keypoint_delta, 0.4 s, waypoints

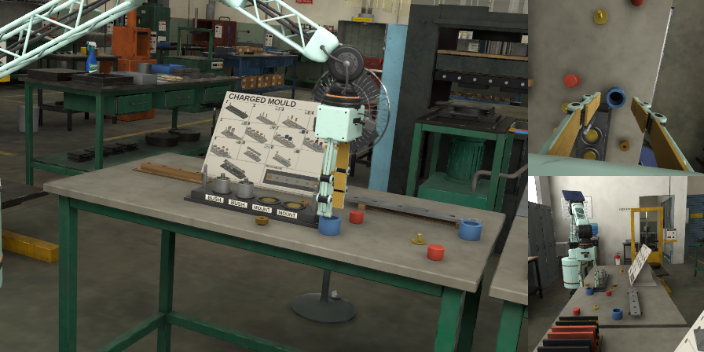R 197 404 1477, 0 100 0, -44 0 -90, 78. Base. Camera 481, 2 23 97, 100 -8 0

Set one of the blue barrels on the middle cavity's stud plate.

R501538500
